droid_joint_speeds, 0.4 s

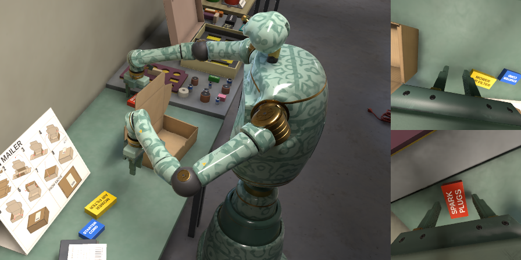R joints 68 37 -70 46 100 -91 -32, 576 -403 828, -1 0 -100, -92 40 0, 74. L joints 65 34 -64 98 108 -123 78, 484 175 922, 0 0 -100, 35 94 0, 34. Torso joints 350. Base. Camera 309 1462 2115, -1 -79 -61, -99 -7 11

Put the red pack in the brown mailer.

[-0.02, -0.04, 0.00, -0.08, -0.02, 0.04, -0.05, 0.55, 0.00, 0.00, 0.00, 0.00, 0.00, 0.00, 0.00, 0.69, 0.000, 0.000, 0.000, 0.000]
